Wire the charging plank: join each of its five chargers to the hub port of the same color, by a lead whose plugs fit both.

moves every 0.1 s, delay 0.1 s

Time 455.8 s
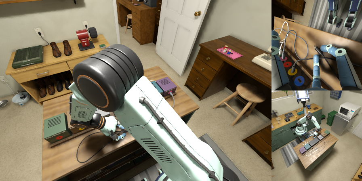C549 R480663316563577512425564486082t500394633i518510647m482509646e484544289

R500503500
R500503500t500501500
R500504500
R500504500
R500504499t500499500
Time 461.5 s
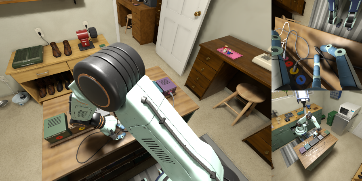C549 R480662316563577512425564486081t500395634i518510647m483510647e485543289

hold
Rt500499499
hold
hold
R500501502500501500500
R501502504500502500500
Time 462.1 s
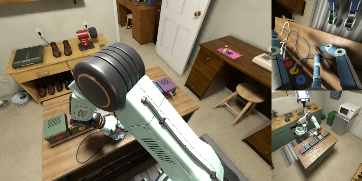C549 R480662316563577512425564486082t500394633i518510647m482510647e485543289

R501504504
R500504502
R500503500
R500501500
hold
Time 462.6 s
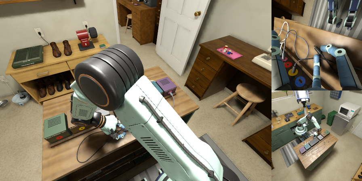C549 R480663317564576511425564487082t500394633i518510647m482510647e484544290

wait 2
R500501500
R500502500
R500503500
R500503500
R500503500
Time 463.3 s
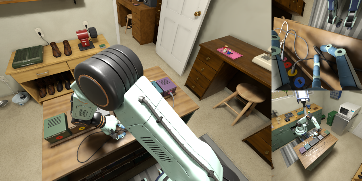C549 R480664318563577511425564487082t500394633i518510647m482510647e484545290

R500503500
R501503500
R500500500i501502500
R501499500i501504501m500504501
Ri501503500m500503500
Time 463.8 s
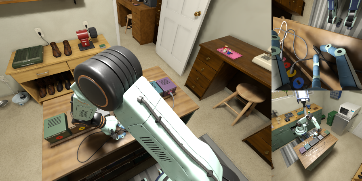C549 R480665318563577511424564487081t500394633i518509646m482508646e484545290

hold
Rm500501500
Ri501500501
hold
R500502499i502499502
R500503500
R500504500
R501500500i502503501
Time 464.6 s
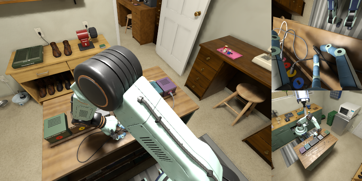C549 R480665318563577511424564487081t500394633i518508647m482508646e484545290

R501499500i502507501m500505501
Ri501508501m500504501
Ri501509500m500502500
Ri500509500m500501500
Ri500508500
Ri495500501m508496501
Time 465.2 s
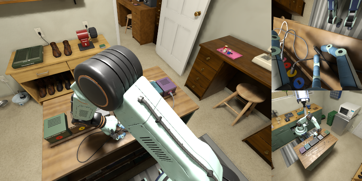C549 R480664318564576511425564487083t500394633i518512646m482510646e484545290

Ri491495501m508496500
hold
hold
Ri495498500m504500500
Ri494498500m506500499
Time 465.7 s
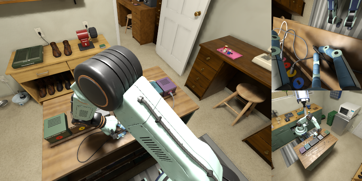C549 R480665318563577511425564487073t500394633i512508648m487506647e484545290

Ri494497499m508500498
Ri493497499m510501497
Rm511501495
Rm512502494
hold
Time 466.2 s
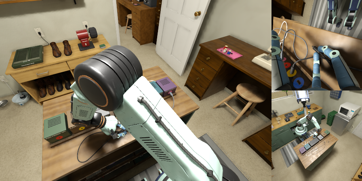C549 R480665318563577511425564487071t500394633i511505650m489505647e484545290

hold
hold
Ri491497494m513492490
Ri489496494m515491490
Rm514492490
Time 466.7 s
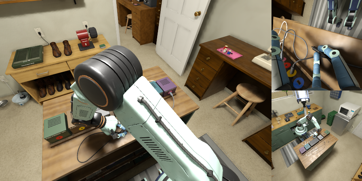C549 R480665318563577511425564487070t500394633i513504649m491503645e484545290

Ri488499495m513497493
Rm513500494
Ri488499495m513501494
Ri488498495
hold
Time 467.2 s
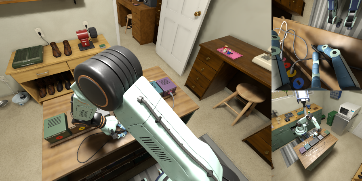C549 R480665318563577511425564487069t500394633i513503649m492501644e484545290

hold
hold
Ri490499495m510498494
Ri485497492m516494489
hold
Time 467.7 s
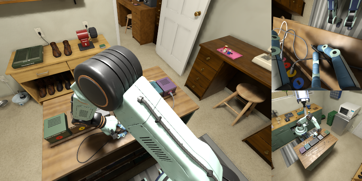C549 R480665318563577511425564487070t500394633i514503649m492501644e484545290

Ri486497493
Rm516498490
hold
Ri486497494m515500492
hold
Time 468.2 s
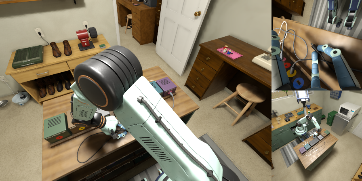C549 R480665318563577511425564487070t500394633i514503648m492498642e484545290

hold
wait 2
R499479496499496499500
R497459492498491498500
R495457486498487497500
R495466482498484496500
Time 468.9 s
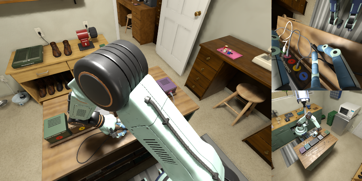C549 R480656316564576514426565481070t500393632i514503648m492498642e487539286

R493471481497482495500
R494475482497482495500
R494477483497482495500
R495479484498483495500
R494480483498483495500
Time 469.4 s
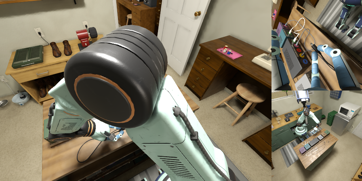C549 R477640307562572532442569456070t500393632i514503648m492498642e493530274

R493482483497483495500
R492484483497482495500
R490487483497482496500
R487490482497483496500
R485493482497483495500
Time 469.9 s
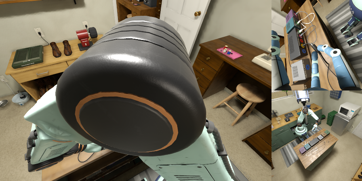C549 R472630297554569549467571437070t500393632i514503648m492498642e497524265

R484497483497482495500
R484500484497482496500
R483502484498483496500
R482504484497482496500
R482504484497482496500
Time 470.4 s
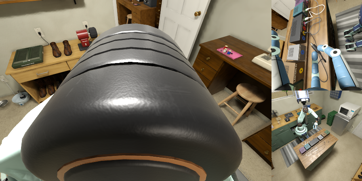C549 R463629288541567562496569428070t500393632i514503648m492498642e496524258

R482504485497482496500
R480506486497482496500
R478508489497482496500
R477511495497483496500
R477514501497482496500
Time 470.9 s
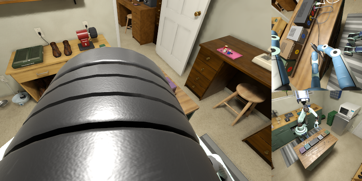C549 R452632281524567570527564428070t500393632i514503648m492498642e493526252

R479517510497482496500
R481520518497483496500
R480524526497484497500
R479527531498487498500
R480533532499492499500
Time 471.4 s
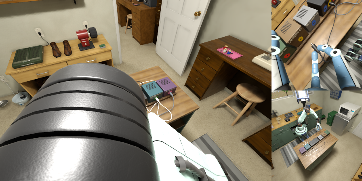C549 R439642287507570571554558439070t500393632i514503648m492498642e487530254

R483535528
R490523517
R497507506
hold
hold
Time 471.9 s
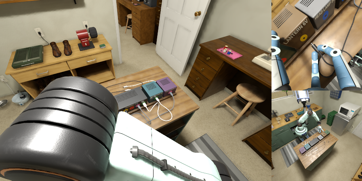C549 R432655299503570571559556442070t500393632i514503648m492498642e478539260

R500500500500500500500
hold
hold
R500500501
R498501503503498500500
R496501505507496501500
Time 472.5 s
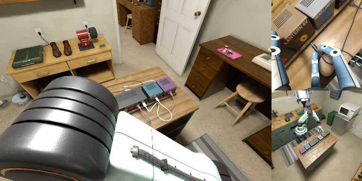C549 R432655299503570571559556442070t500393632i514503648m492498642e477539260

R496501505508496501500
R497501506508496501500
R497501506508495501500
R496501506508496501500
R498501503505498501500
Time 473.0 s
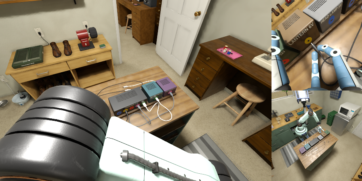C549 R430655302496560580562564455070t500393632i514503648m492498642e474542259

R499500501502499500500
hold
hold
hold
R500500500497500502500
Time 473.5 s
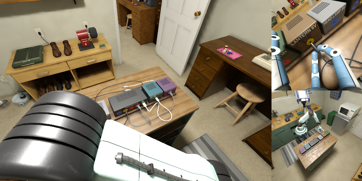C549 R429655303494556583563567460070t500393632i514503648m492498642e473544259

R501500500495500504500
R501500501494500505500
R500500502493500505500
R500500502493501505500
R500500501494501504500
